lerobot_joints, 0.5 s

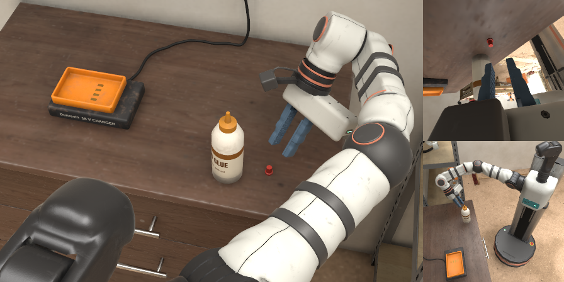R joints -26 102 55 -43 97 -134, 335 -448 85, -7 52 -85, -99 -13 0, 24. Torso joints 701. Camera -160 -23 902, 53 -31 -79, -52 -85 -1
{"j1.pos": -25.5, "j2.pos": 102.1, "j3.pos": 55.2, "j4.pos": -42.9, "j5.pos": 97.3, "j6.pos": -134.2, "grip.pos": 25, "t1.pos": 701.1}

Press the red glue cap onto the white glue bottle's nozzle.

{"j1.pos": -34.5, "j2.pos": 100.3, "j3.pos": 52.2, "j4.pos": -33.8, "j5.pos": 91.2, "j6.pos": -132.1, "grip.pos": 25, "t1.pos": 701.1}
